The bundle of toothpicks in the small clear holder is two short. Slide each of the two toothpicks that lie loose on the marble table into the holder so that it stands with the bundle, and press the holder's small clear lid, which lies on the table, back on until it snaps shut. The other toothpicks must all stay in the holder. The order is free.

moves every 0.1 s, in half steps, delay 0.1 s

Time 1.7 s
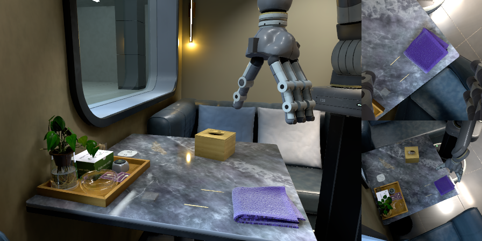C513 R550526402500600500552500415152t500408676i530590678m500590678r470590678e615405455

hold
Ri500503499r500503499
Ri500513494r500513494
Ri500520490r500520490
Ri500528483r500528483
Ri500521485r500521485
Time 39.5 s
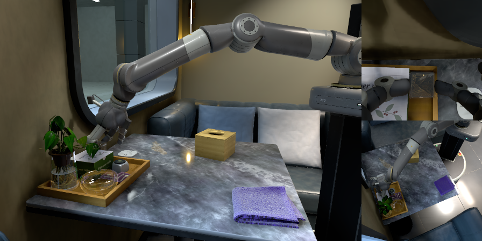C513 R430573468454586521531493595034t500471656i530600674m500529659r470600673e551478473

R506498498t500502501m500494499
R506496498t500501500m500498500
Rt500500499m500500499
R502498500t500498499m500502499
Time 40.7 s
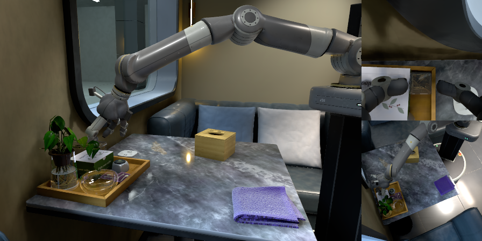C513 R430567467452586516530498596042t500467658i530617663m500532660r470618662e553471478

hold
hold
Rt500504500m500496500
Rt500511500m500489500
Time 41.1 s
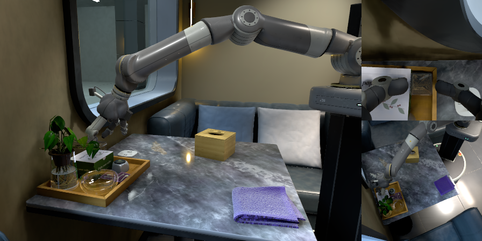C513 R430567468452587515529499596039t500468658i530625657m500530660r470624658e553471478

Rt500502499i500499501m500497499r500500499
Rt500501500i500500499m500498500r500501499
Rt500502500m500495500
Rt500503500i500500499m500496500
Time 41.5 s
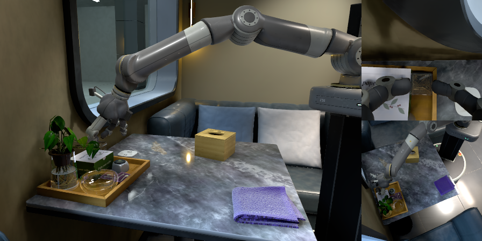C513 R430567468452587515529500596029t500472658i530622659m500524660r470622660e553471478

Rt500504499m500495500
Rt500504499
Rt500499500m500500501
Rt500501499i500504497m500497499r500501499
Rt500502500i500505495m500499500r500502498
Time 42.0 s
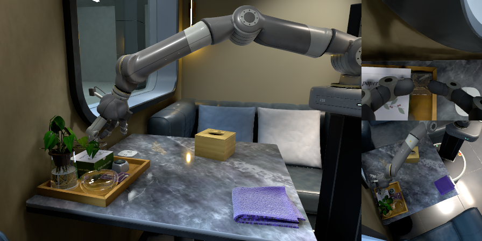C513 R430567468452587515529500596021t500475658i530619662m500520660r470623659e553471478

Rt500501500i500504496m500498499
Rt500503499i500499501m500496498r500499501
Rt500502500i500502498m500501500r500504496
Rm500502501r500504496
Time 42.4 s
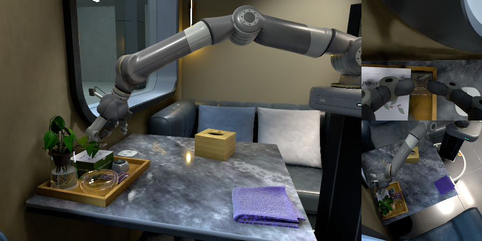C513 R430567468452587515529500596016t500477657i530623658m500517659r470621660e553471478

hold
Ri500505496r500504496
Ri500505496
R500504500500500502500r500503497
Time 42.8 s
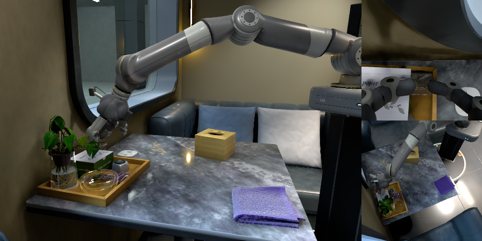C513 R430567468452587515529500596018t500478658i530621660m500519660r470622660e553471478

R498510502500500504500
R498514502
R500514502
R500516500r500503497
